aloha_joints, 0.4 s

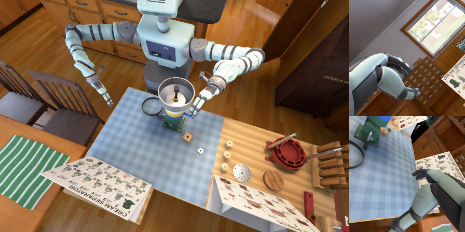R joints 77 83 -58 115 115 -62 13, 498 -202 201, 0 0 -100, 58 81 0, 81, tips 13 -30 90, 18 108 91, 3 109 93. L joints 94 102 -56 109 83 -36 48, 589 318 479, 68 -18 -71, -68 18 -71, 37, tips 13 -14 104, 20 -64 105, 6 -65 105. Torso joints 186. Base. Camera 877 321 970, -45 -12 -88, -32 95 3
[1.635, 1.772, -0.978, 1.895, 1.445, -0.636, 0.838, 0.46, 0.013, -0.014, 0.104, 0.020, -0.064, 0.105, 0.006, -0.065, 0.105, 1.341, 1.441, -1.012, 2.013, 2.003, -1.080, 0.227, 1.00, 0.013, -0.030, 0.090, 0.018, 0.108, 0.091, 0.003, 0.109, 0.093, 0.186, 0.000, 0.000, 0.000]

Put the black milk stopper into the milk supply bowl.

done
